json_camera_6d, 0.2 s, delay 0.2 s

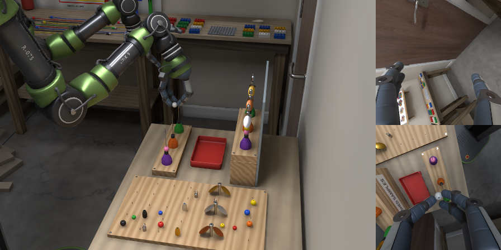R -37 -73 1313, -3 84 55, -90 -26 34, 6, tips 0 -12 145, 12 14 147, -12 8 146. L -74 -286 1579, 77 30 57, -51 82 26, 126, tips 0 75 145, 12 -74 147, -12 -74 147. Base. Camera 826, -1 -85 -53
{"right": {"position": [-0.037, -0.073, 1.313], "rotation": [-0.425, 0.485, -0.765, -0.905, -0.259, 0.338], "gripper": 0.006, "thumb": [0.000, -0.012, 0.145], "index": [0.012, 0.014, 0.147], "middle": [-0.012, 0.008, 0.146]}, "left": {"position": [-0.074, -0.286, 1.579], "rotation": [0.395, 0.486, -0.779, -0.508, 0.823, 0.255], "gripper": 0.126, "thumb": [0.000, 0.075, 0.145], "index": [0.012, -0.074, 0.147], "middle": [-0.012, -0.074, 0.147]}, "base": [0.000, 0.000, 0.000]}

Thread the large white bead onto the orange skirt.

{"right": {"position": [-0.045, -0.078, 1.333], "rotation": [-0.424, 0.487, -0.764, -0.905, -0.263, 0.335], "gripper": 0.003, "thumb": [0.000, -0.010, 0.145], "index": [0.012, 0.012, 0.146], "middle": [-0.012, 0.007, 0.146]}, "left": {"position": [-0.075, -0.286, 1.579], "rotation": [0.395, 0.487, -0.779, -0.509, 0.822, 0.256], "gripper": 0.126, "thumb": [0.000, 0.075, 0.145], "index": [0.012, -0.074, 0.147], "middle": [-0.012, -0.074, 0.147]}, "base": [0.000, 0.000, 0.000]}
